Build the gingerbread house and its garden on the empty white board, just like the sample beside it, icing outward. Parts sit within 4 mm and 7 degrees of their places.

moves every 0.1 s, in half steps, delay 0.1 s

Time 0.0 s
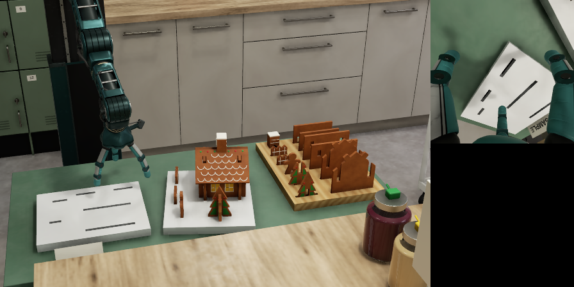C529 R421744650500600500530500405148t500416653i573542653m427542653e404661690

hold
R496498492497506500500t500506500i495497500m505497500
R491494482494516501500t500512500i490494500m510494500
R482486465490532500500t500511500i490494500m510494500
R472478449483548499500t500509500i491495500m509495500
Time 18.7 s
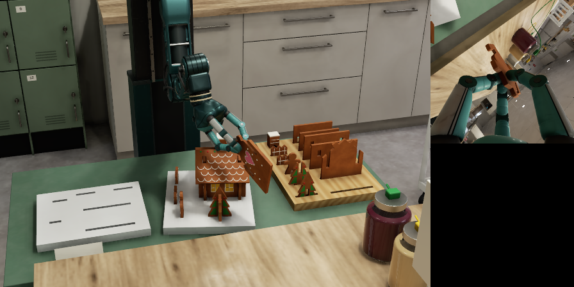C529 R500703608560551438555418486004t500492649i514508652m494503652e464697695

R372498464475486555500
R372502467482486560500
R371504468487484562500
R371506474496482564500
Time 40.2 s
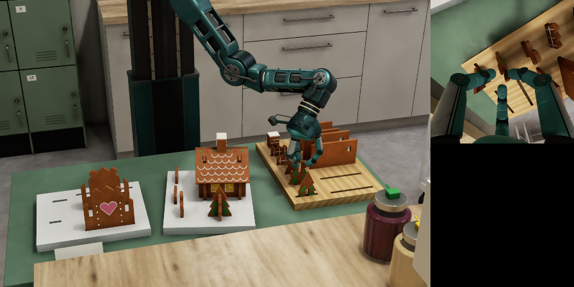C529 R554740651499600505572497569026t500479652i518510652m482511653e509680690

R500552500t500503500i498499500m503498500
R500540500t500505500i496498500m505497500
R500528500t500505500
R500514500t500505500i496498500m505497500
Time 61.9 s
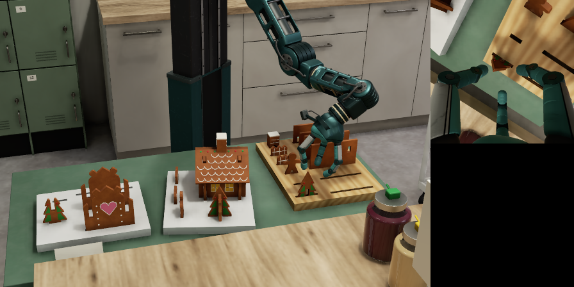C529 R563735638476597494594524524056t500464653i531518653m469518652e553676697

R489540499
R489546497t500503500i497498500m502499500
R489544497t500505500i495497500m504497500
R493532498t500505500
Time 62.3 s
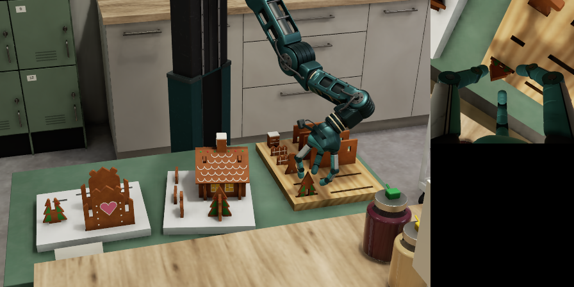C529 R561744638476597494594524524051t500466653i529517653m470517652e553675696

R498516499t500505500i495497500m504497500
R500506500t500502500i495497500m504497500
Rt500501500i495497500m504498500
Ri495497500m504497500
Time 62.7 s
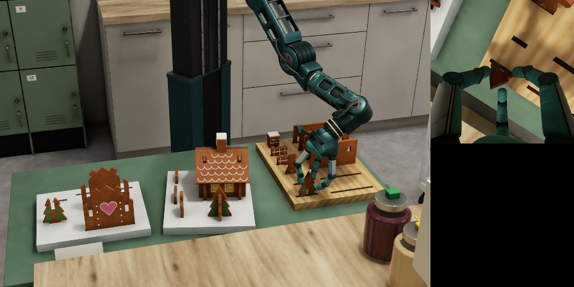C529 R560746638476597494594524524041t500469653i523514653m475514652e553674695

Ri495497500m504497500
Ri495497500m504497500
R500500500i495497500m504497500
Ri495497500m504497500
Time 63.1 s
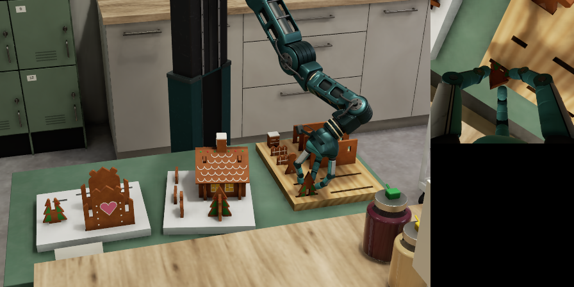C529 R560746638476597494594524524034t500468653i518510653m480512653e553674696

Ri495497500m504497500
Ri495497500m505497500
Ri495497500m505497500
Ri495497500m505497500
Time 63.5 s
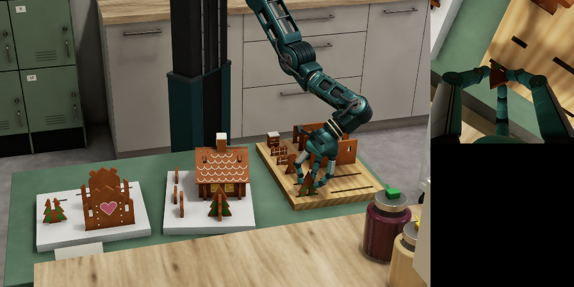C529 R560746638476597494594524524026t500468653i512507653m485509653e553675696

Ri495497500m505497500
Ri499499500m505497500
Ri499500499m505497500
Rt500505498i494496496m504498497
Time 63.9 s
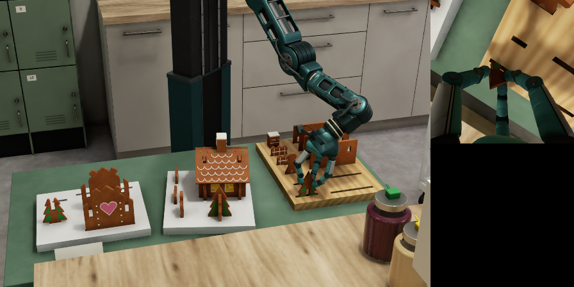C529 R560746638476597494594524524022t500468653i511506654m489506654e553675696

Rt500508497i489494494m507496495
Rt500508497
Rt500507498m507496496
hold
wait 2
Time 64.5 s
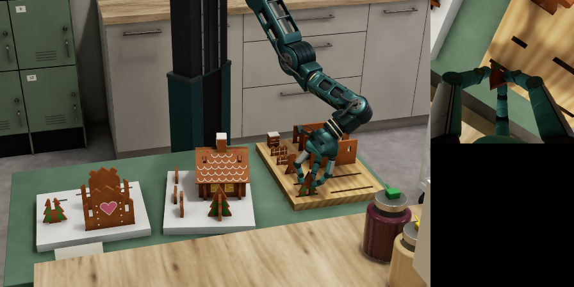C529 R560746638476597494594524524019t500469652i509505653m489506652e553675696

R502496499
R500492500
R500484500
R500476500
R500468500
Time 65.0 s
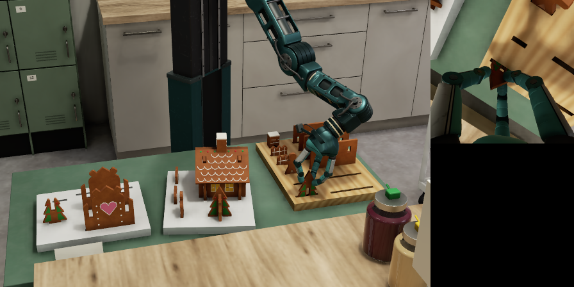C529 R560743637476597494594524524019t500470652i509505653m489506652e552676696

R500468500
R500478500t500507498m508495495
Rt500508497i490493494m510495494
Rt500507498i491494495m508495495
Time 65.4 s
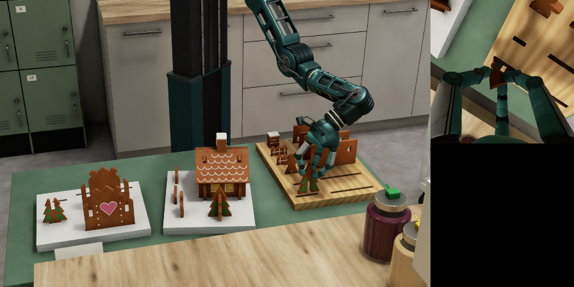C529 R561738638477597494594524524019t500470652i509505653m489506652e551677697

Ri491494495m507496496
R498498499500502500500i491494495
R487494491491508498500i491494495m508496496
R472486481480516497500
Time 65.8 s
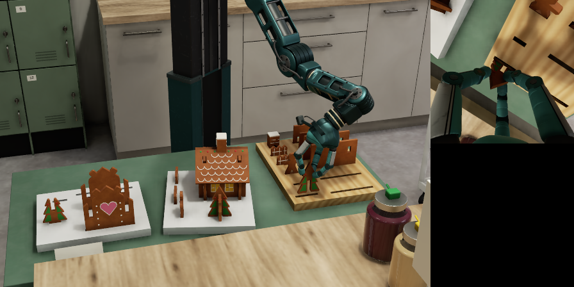C529 R560738637477597493595524521019t500470652i509505653m489506652e551677697

R448476469463528496500
R428466460451538495500
R413456458441544492500
R407448458437546489500t500508498i490493494m510495495
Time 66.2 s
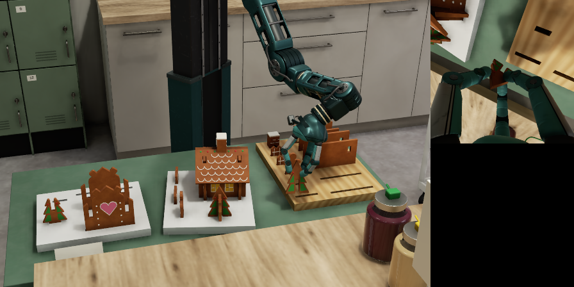C529 R549732630476593472597523495019t500470652i509505653m489506652e545681700

R403444465435548485500t500509497i489493493m511494494
R402442470437548483500i488493493
R402440478436550481500m511494494
R403440482438550478500
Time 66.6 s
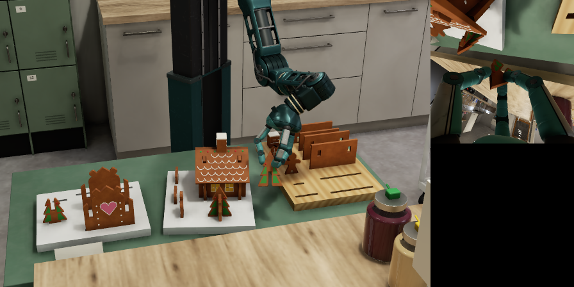C529 R529720622471576442590501457019t500470652i509505652m489506652e535688706

R403442488441550475500
R404446490444552472500
R406454491445552468500
R408462491446552463500
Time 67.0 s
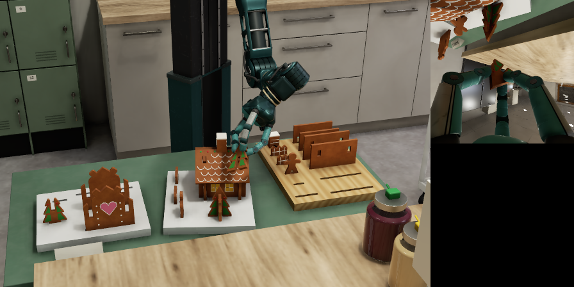C529 R506707619458553426562457434019t500470652i509505653m489506652e526692709

R412474490447550461500
R414482489449548459500
R417490486450548456500
R421494485451546454500
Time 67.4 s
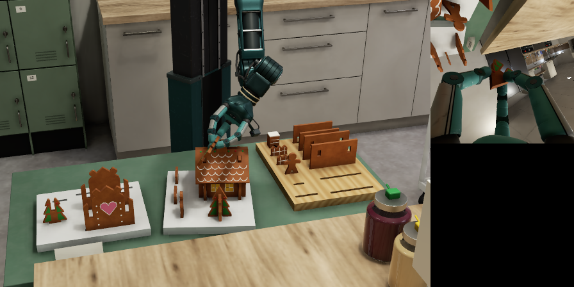C529 R488702616445540426521422442019t500470652i509505653m489506652e519692709

R425498484453546451500
R429500485454546449500
R433500484456546448500
R435500485457544446500
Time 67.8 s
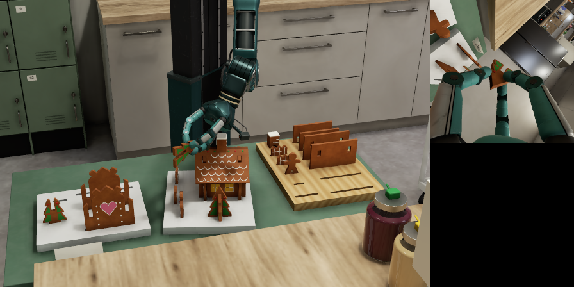C529 R473702613436538434475408471019t500470652i509505653m489506652e512691706

R440502486459544445500
R440500488459544443500
R443500489461544443500
R445498491463542442500
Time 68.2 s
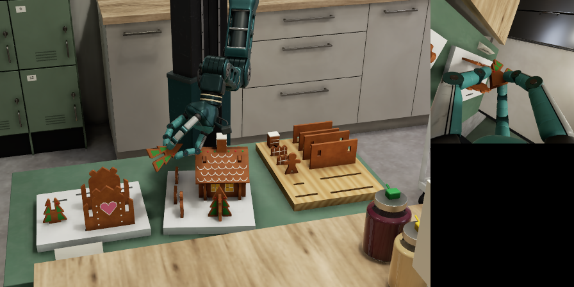C529 R460703611433547442437423511019t500470652i509505653m489506652e505689704

R450498491467540443500
R455498494471536448500
R465498495478528459500
R477500498485518471500
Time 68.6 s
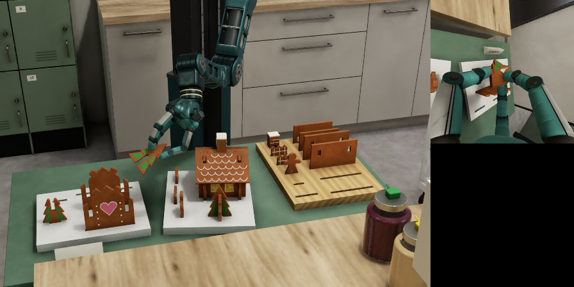C529 R452703609437558448422452540019t500470652i509505653m489506652e499687702

R489500499492510486500t500508498i490494495m510495495
Rt500506498i492495496m508496496
R502500501m508496496
Rm508496496
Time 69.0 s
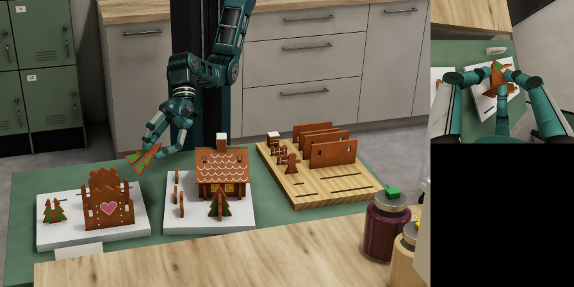C529 R450703609440561449421462548019t500470652i509505653m489506652e497686702

R498500501m508496496 B499500501
B490500501
R498498501 B476500500
B464500494
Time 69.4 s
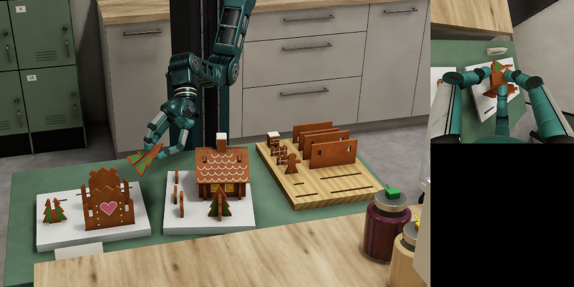C529 R451703609441561448420461545019t500470652i509505653m489506652e495686705

R490496509499500498500 B462501487
B472501487
Rm508497496 B488501490
Rm508497496 B499501501
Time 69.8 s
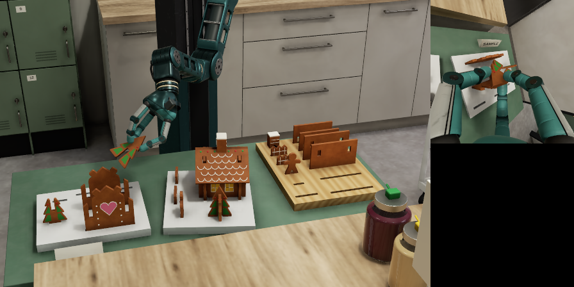C529 R435702620441562448420463548019t500470652i509505653m489506652e484686711

Rm509497496 B502501518
Rm509497496 B501501534
R501498504m509497496 B500501544
Rm509497495 B500501552
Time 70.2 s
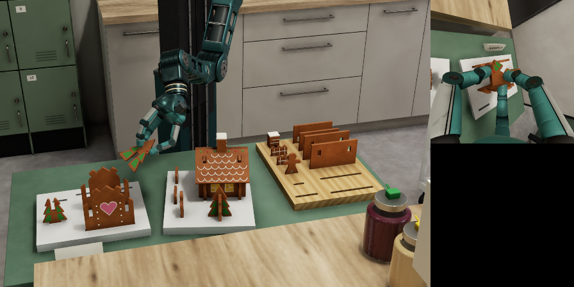C529 R450703614444562445417462541019t500470652i509505653m489506652e489686711

R495498507m509497495 B500501559
Rm509497495 B500501567
Rm508497496 B500501574
R508500495m508497496 B500501578
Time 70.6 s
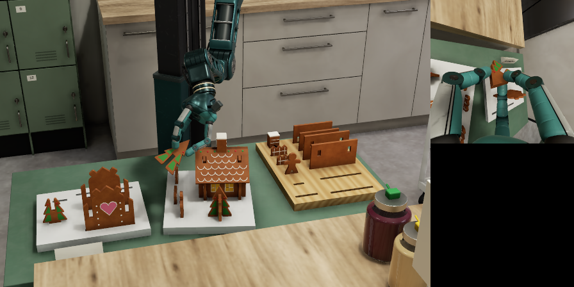C529 R477703610455562435411462525019t500470652i509505653m489506652e498686712

Rm508497496 B501501582
Rm508497496 B501501583
Rm508497496 B501501585
R500500500500498500500m508497496 B500501584
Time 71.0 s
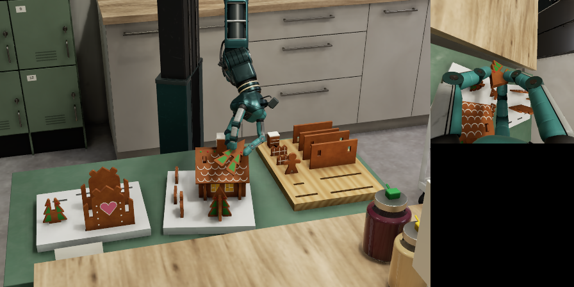C529 R509703611469562427408462507019t500470652i509505653m489506652e508686714

R502502498m508497496 B500501582
Rm508497496 B500501578
Ri491495495m508497496 B500501573
Rm508497496 B500501566
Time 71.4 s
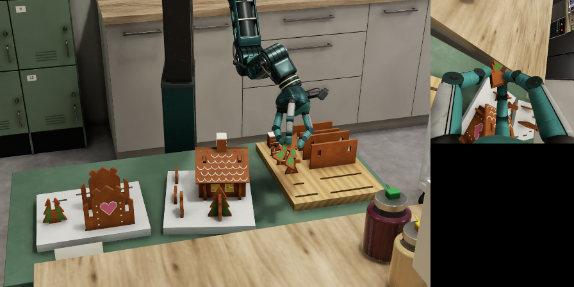C529 R548703621489562422409462482019t500470652i509505653m489506652e521686722

R497498501m508497496 B500501558
Rm508497496 B501501549
R498500499m508497496 B500501539
Rm508497496 B500501528
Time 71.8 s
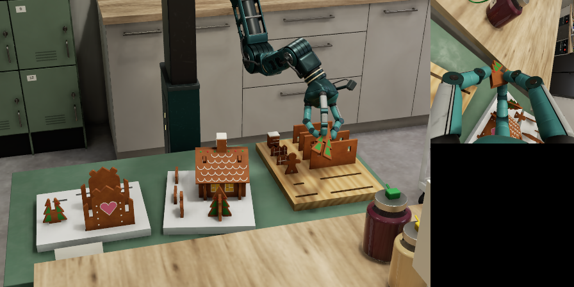C529 R566703630500562421412462470019t500470652i509505653m489506652e526686726

R498500499m508497496 B500501518
Rm508497496 B499501508
R497500498500502500500m508497496 B492501501
Rm508497496 B480501499
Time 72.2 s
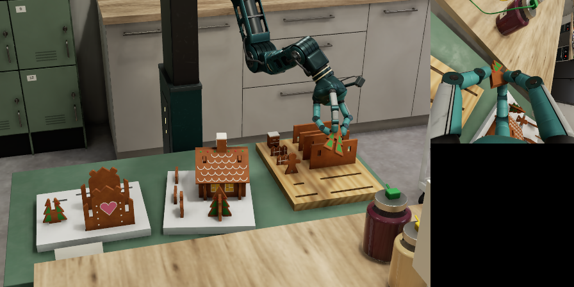C529 R571703633503562421414462467019t500470652i509505653m489506652e527686728

Rm508497496 B467501501
Rm508497496 B455501504
Rm508498497 B445500505
Rm508498497 B437500505
